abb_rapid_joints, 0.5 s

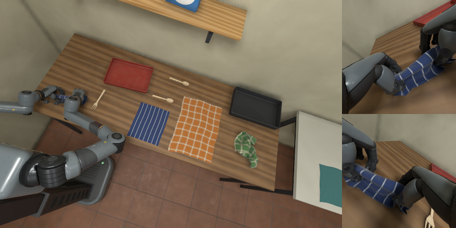R joints 39 40 -73 111 12 -59 82, 512 26 18, 0 22 -98, 98 19 4, 13, tips 17 28 124, 24 57 125, 6 58 125, -13 41 64. L joints 35 69 -77 124 7 -53 102, 493 139 19, 5 -22 -97, -100 -9 -3, 20, tips 16 -26 123, 25 -62 124, 6 -64 124, -13 -42 60. Torso joints 707. Base. Camera 160 -585 1146, 35 -2 -94, 24 -96 11
T_ROB_R: MoveAbsJ [38.9,40.0,-72.7,110.5,11.9,-59.1,82.1], vmax, fine, tool0;
T_ROB_R: g_MoveTo 13.2;
T_ROB_R: Set_thumb [17.1,27.7,123.8];
T_ROB_R: Set_index [24.4,57.1,124.6];
T_ROB_R: Set_middle [5.6,57.8,124.5];
T_ROB_R: Set_ring [-13.2,40.6,63.8];
T_ROB_L: MoveAbsJ [35.2,68.8,-76.7,124.4,7.0,-52.8,102.3], vmax, fine, tool0;
T_ROB_L: g_MoveTo 20.2;
T_ROB_L: Set_thumb [16.2,-26.1,123.4];
T_ROB_L: Set_index [24.8,-61.7,124.3];
T_ROB_L: Set_middle [5.6,-64.0,124.4];
T_ROB_L: Set_ring [-13.4,-41.7,59.8];
Set_torso [706.9];
Set_base [0.0,0.0,0.0];

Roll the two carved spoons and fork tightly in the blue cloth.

T_ROB_R: MoveAbsJ [39.5,40.8,-73.2,111.8,11.2,-59.6,83.0], vmax, fine, tool0;
T_ROB_R: g_MoveTo 9.1;
T_ROB_R: Set_thumb [17.2,30.1,123.4];
T_ROB_R: Set_index [24.5,55.4,123.6];
T_ROB_R: Set_middle [5.6,55.9,124.4];
T_ROB_R: Set_ring [-13.2,40.6,65.0];
T_ROB_L: MoveAbsJ [35.1,69.4,-76.3,125.7,6.0,-54.0,102.7], vmax, fine, tool0;
T_ROB_L: g_MoveTo 12.0;
T_ROB_L: Set_thumb [17.5,-31.1,122.5];
T_ROB_L: Set_index [25.0,-60.4,124.5];
T_ROB_L: Set_middle [5.6,-61.8,124.0];
T_ROB_L: Set_ring [-13.2,-41.7,60.1];
Set_base [-0.1,0.0,0.0];
